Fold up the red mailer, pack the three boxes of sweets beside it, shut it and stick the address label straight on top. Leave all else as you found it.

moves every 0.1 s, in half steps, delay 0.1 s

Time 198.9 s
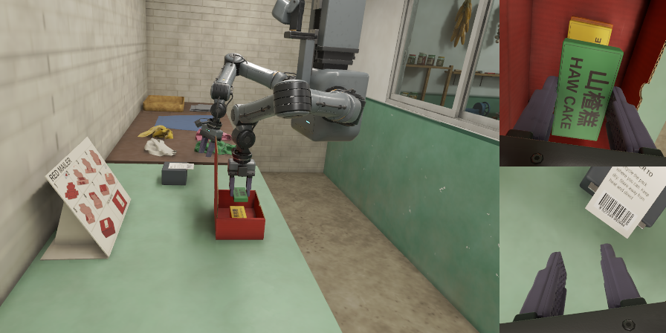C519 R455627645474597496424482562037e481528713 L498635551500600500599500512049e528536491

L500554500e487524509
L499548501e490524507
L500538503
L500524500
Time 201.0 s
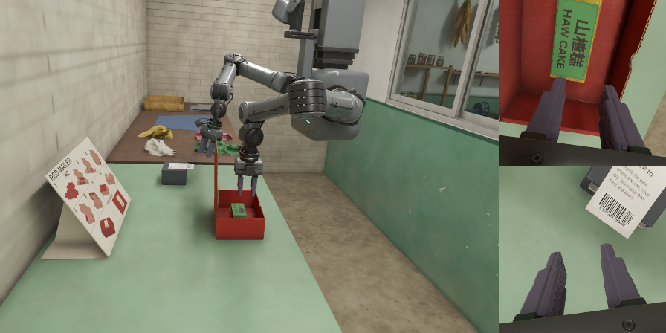C519 R455627645474597496424482562037e481528713 L505629543499600500599500512036e538533484

L503496495
L500500500
hold
hold
B493502500
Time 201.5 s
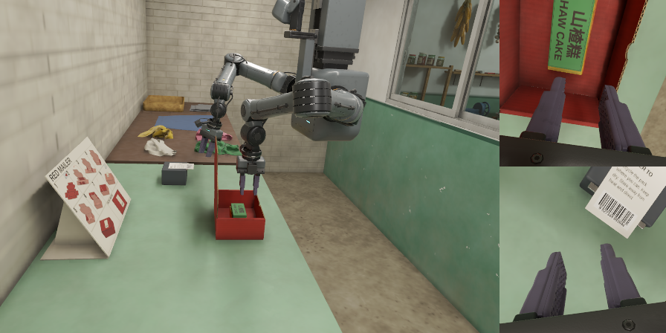C519 R455627645474597496424482562037e481528713 L506628542500600500599500512036e540533483

B480506501
B465509502
B454512503
B447514504
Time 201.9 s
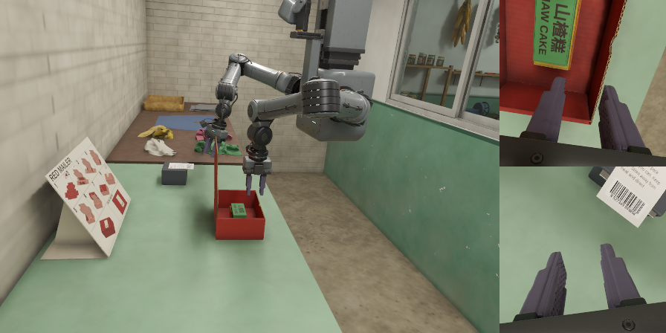C519 R463627644474597496424482562037e489528712 L514628541500600500599500512036e549533483

B445515504
B447514503
B453512503
B463509502
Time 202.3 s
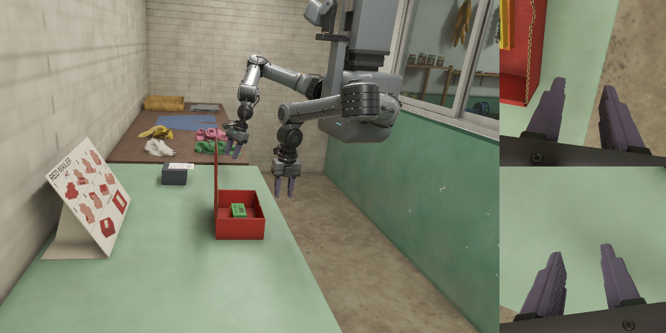C519 R488627643475597496423482561037e512528712 L540628541500600500599500513036e575533482

B477506501
B491503501
hold
hold
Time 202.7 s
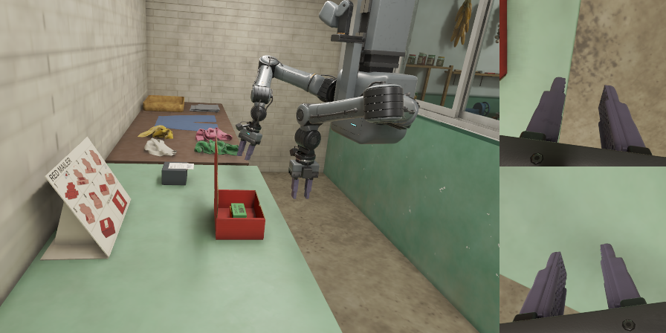C519 R500627643474597496423482561037e524528711 L552628541500600500599500514036e588533482

hold
hold
hold
R506494476501490499500 L484492491
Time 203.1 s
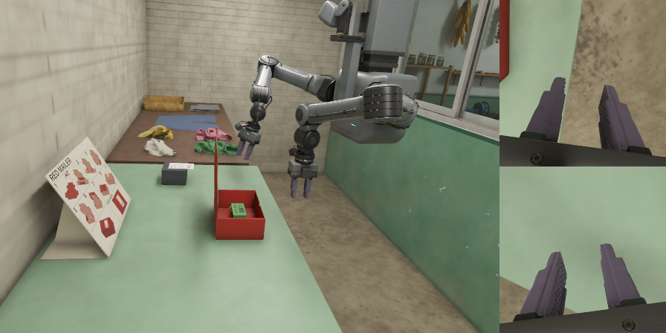C519 R499627643474597496423482561037e523528711 L551628541500600500599500514036e587533482

R510486448503480495500 L466482477
R514480420506472492500 L449474465500502503500e505468506
R519476405508464490500 L438470461e502462509
R520474396508460490500 L430466455e497472511
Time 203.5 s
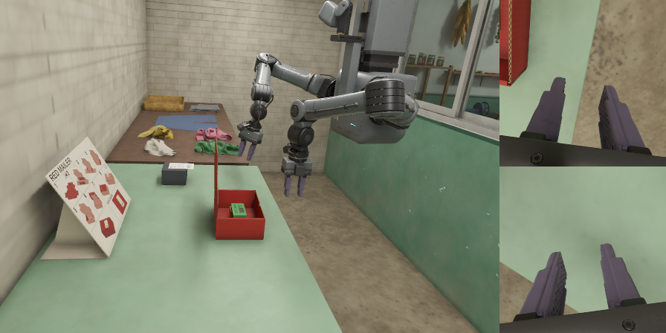C519 R501623630479598495413484546037e520525702 L543624535499600500599501513036e588529483

R518472395506460489500 L429466454499502501500
R520472393508460488500 L427464455
R520472396509460489500e499476394 L424466458500502503500
R514472402508460490500e505478398 L423466459
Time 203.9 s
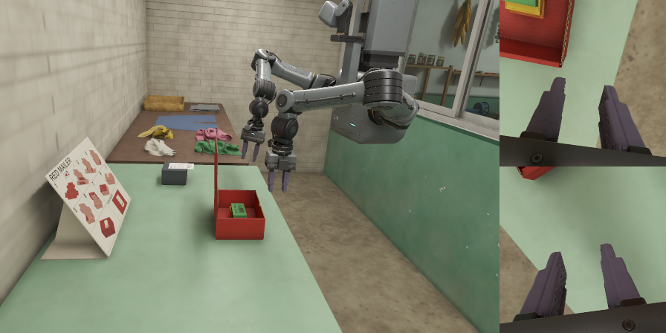C519 R506617607489599497402490516037e516521680 L527616525498600500599502512036e586524485

R503470411506462489500e510482410 L421466463500500503500
R481470428505470490500 L419466470
R458468447503480495500 L419468473
R432466469 L415470477
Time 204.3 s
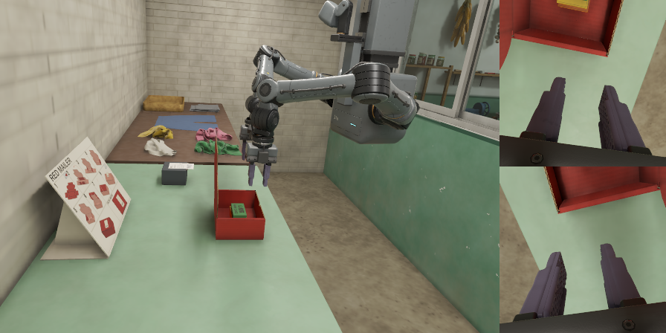C519 R504611589497600500400497491037e518516659 L510609517497600500599503512036e580521491

R413464487 L415470480e447482564
R401464498 L419470481e447478572
R402466499 L423470483
R418472498 L436476485
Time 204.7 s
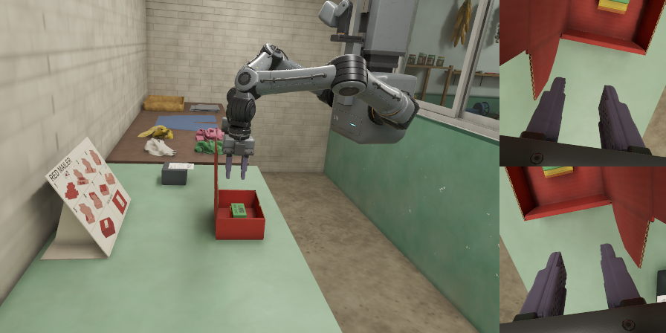C519 R485603586497600500401497489037e521515651 L491602513497600500599503512036e568518505

R439478498 L452484489
R467488500 L475492493
hold
L500500500
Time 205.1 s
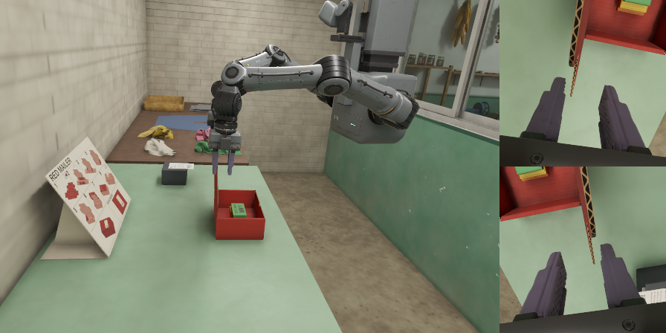C519 R474599585497600500401497489037e523516643 L483599511497600500599503512036e560520516

hold
hold
hold
R499500499
hold
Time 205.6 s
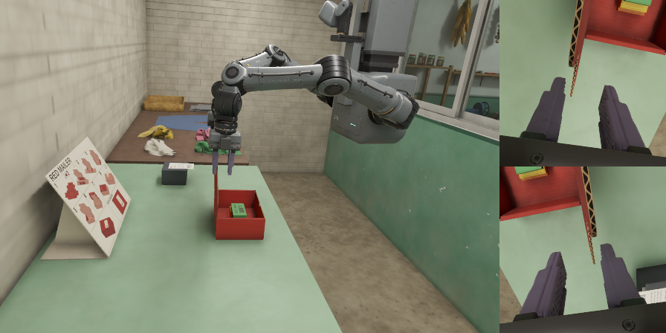C519 R474599585497600500401497489037e523516644 L483599511497600500599503512036e560520516

hold
hold
R497516500 L497516500
R494532500500498497500 L496532498500500497500
R494540500 L497542500
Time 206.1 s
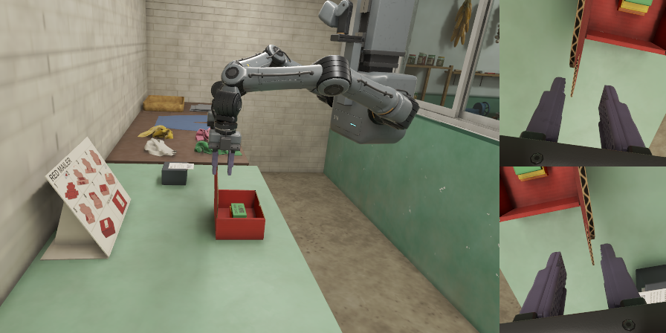C519 R474600585497600500401497489037e523517643 L483600511496600500599503512036e560520516

R493540498500500497500 L494542500500500497500
R494540500502500496500 L494538500500500494500
R494534500500500497500 L493532501
R497518500499500499500 L496518501
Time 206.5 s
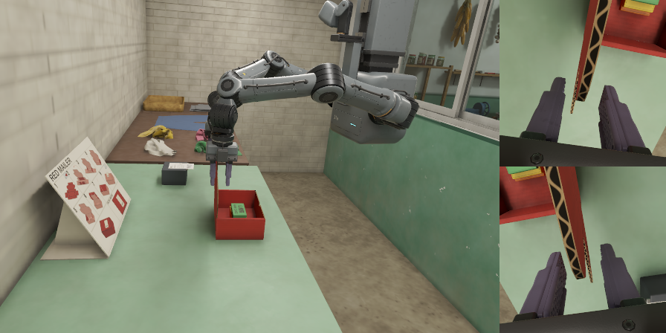C519 R472609585500600501401500488037e522523640 L482609510500600500599500512036e556526519

hold
hold
R500500500500500500463 L500500500500500500464
hold
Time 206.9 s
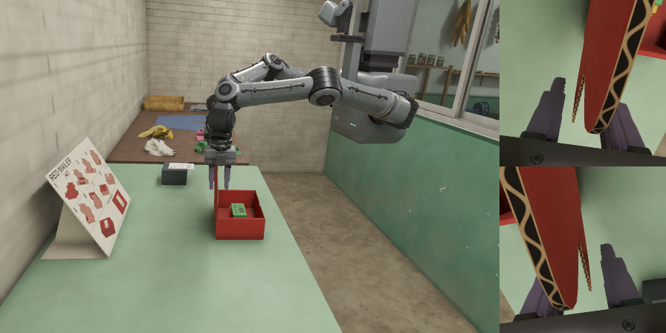C519 R472611585501600500401501488037e521524640 L481611511500600500599500512036e555528520

hold
hold
hold
hold
